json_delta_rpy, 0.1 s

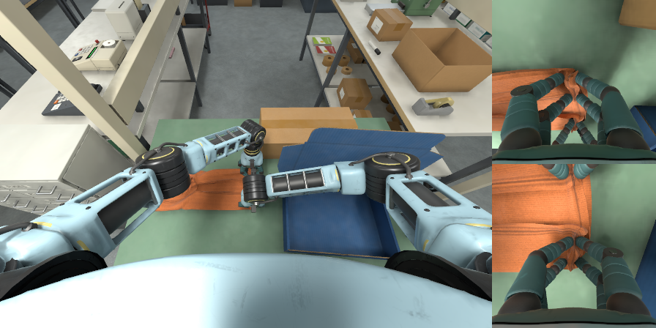R 341 -26 20, 17 0 -99, 0 -100 0, 1, tips 18 -7 132, 19 9 132, -19 9 132, -19 -19 131. L 462 -24 20, -17 0 -99, 0 -100 0, 12, tips 18 8 132, 19 -21 130, -19 -10 132, -19 11 131. Base. Head 0 60. Camera 118 -3 696, 50 0 -87, 0 -100 0

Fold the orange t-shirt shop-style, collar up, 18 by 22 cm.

{"right": {"position": {"x": -0.1, "y": 0.5, "z": 0.1}, "ring": {"ring_x": 0.0, "ring_y": 0.9, "ring_z": -0.2}}, "left": {"position": {"x": 0.0, "y": 0.4, "z": -0.1}, "grip": 0.08, "middle": {"middle_x": 0.0, "middle_y": 1.8, "middle_z": -0.3}, "ring": {"ring_x": 0.0, "ring_y": -1.9, "ring_z": -0.4}}}
